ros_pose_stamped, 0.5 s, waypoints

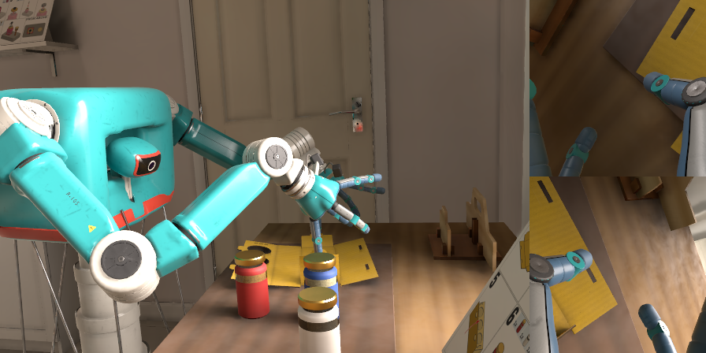R 595 -85 114, 63 41 -66, 54 -84 -1, 59, tips 0 -36 123, 96 0 108, 0 36 123, -97 0 108. L 577 144 66, 59 -8 -80, -15 -99 -1, 60, tips 0 37 123, 94 0 111, 0 -36 123, -96 0 108. Base. Camera 659 -994 364, -24 96 -16, 97 23 -7
right_pose: {position: {x: 0.5947, y: -0.0854, z: 0.1141}, orientation: {x: -0.873, y: -0.256, z: -0.396, w: 0.120}}
right_gripper: {position: 0.0590}
right_thumb: {thumb_x: 0.0000, thumb_y: -0.0363, thumb_z: 0.1233}
right_index: {index_x: 0.0961, index_y: 0.0000, index_z: 0.1084}
right_middle: {middle_x: 0.0000, middle_y: 0.0361, middle_z: 0.1226}
right_ring: {ring_x: -0.0972, ring_y: 0.0000, ring_z: 0.1076}
left_pose: {position: {x: 0.5770, y: 0.1439, z: 0.0661}, orientation: {x: 0.946, y: -0.074, z: 0.315, w: 0.020}}
left_gripper: {position: 0.0597}
left_thumb: {thumb_x: 0.0000, thumb_y: 0.0368, thumb_z: 0.1235}
left_index: {index_x: 0.0937, index_y: 0.0000, index_z: 0.1108}
left_middle: {middle_x: 0.0000, middle_y: -0.0363, middle_z: 0.1231}
left_ring: {ring_x: -0.0959, ring_y: 0.0000, ring_z: 0.1080}
base: {forward: 0.0000, left: 0.0000, turn_left: 0.000}

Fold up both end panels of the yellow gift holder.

right_pose: {position: {x: 0.5865, y: -0.0690, z: 0.0965}, orientation: {x: -0.851, y: -0.250, z: -0.443, w: 0.133}}
right_gripper: {position: 0.0593}
right_thumb: {thumb_x: 0.0000, thumb_y: -0.0365, thumb_z: 0.1233}
right_index: {index_x: 0.0972, index_y: 0.0000, index_z: 0.1085}
right_middle: {middle_x: 0.0000, middle_y: 0.0362, middle_z: 0.1225}
right_ring: {ring_x: -0.0971, ring_y: 0.0000, ring_z: 0.1067}
left_pose: {position: {x: 0.5778, y: 0.1395, z: 0.0743}, orientation: {x: 0.946, y: -0.073, z: 0.315, w: 0.020}}
left_index: {index_x: 0.0971, index_y: 0.0000, index_z: 0.1075}
left_middle: {middle_x: 0.0000, middle_y: -0.0367, middle_z: 0.1237}
left_ring: {ring_x: -0.0970, ring_y: 0.0000, ring_z: 0.1076}
base: {forward: 0.0001, left: 0.0000, turn_left: 0.000}
